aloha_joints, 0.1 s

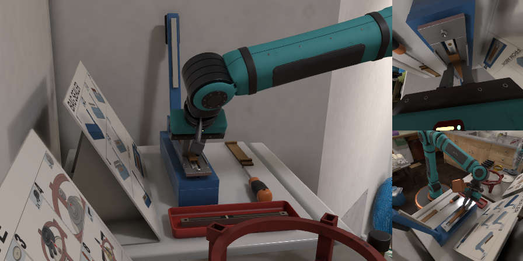R joints 12 5 100 -37 75 96, 674 -269 95, -7 -58 -81, 99 -15 1, 19. Camera 975 570 429, -33 -89 -31, -94 34 2
[0.218, 0.094, 1.738, -0.649, 1.304, 1.681, 0.17]

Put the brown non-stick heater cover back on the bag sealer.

[0.218, 0.096, 1.751, -0.654, 1.292, 1.691, 0.12]
